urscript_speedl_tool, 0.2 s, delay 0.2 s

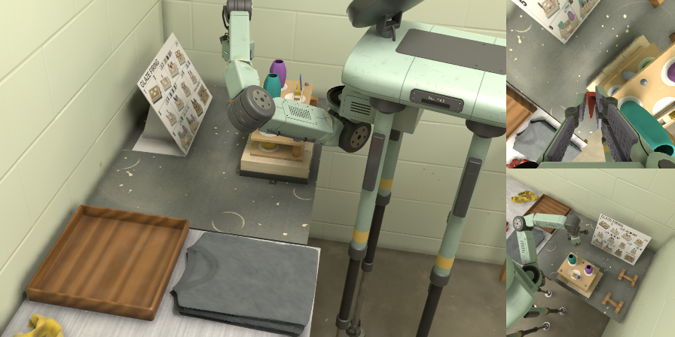R -23 858 1608, -1 100 0, 82 1 57, 15. Base. Camera 1158, 2 59 81, 100 -3 0

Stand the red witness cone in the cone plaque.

speedl(in_tool([0.031, 0.199, -0.133, 0.01, -0.02, 0.99]), a=5)
rq_move(235)
set_base([0.000, 0.000, 0.00])
